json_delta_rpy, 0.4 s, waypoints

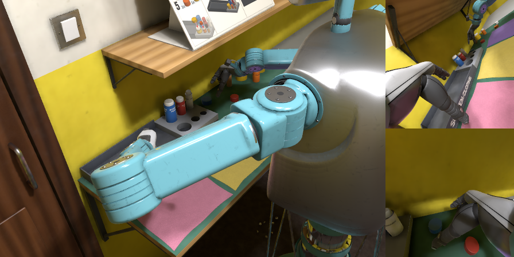R 603 -229 69, 38 45 -81, 78 -63 1, 64, tips 15 -7 125, 15 100 126, 6 43 74. L 459 244 117, 27 -26 -93, -68 63 -37, 96, tips 15 12 123, 21 -106 124, 4 -106 125. Base. Camera -217 738 813, 57 -57 -60, -75 -66 -9

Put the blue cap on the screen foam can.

{"right": {"position": {"x": 3.5, "y": 4.6, "z": -9.0}, "rotation": {"roll": -0.1, "pitch": -0.1, "yaw": -0.1}, "grip": 0.61, "thumb": {"thumb_x": 0.1, "thumb_y": 3.9, "thumb_z": -0.1}, "index": {"index_x": 0.0, "index_y": -3.6, "index_z": 0.5}, "middle": {"middle_x": 1.0, "middle_y": 0.0, "middle_z": 0.0}}, "base": {"forward": -0.1, "left": 0.1, "turn_left": 0.0}}
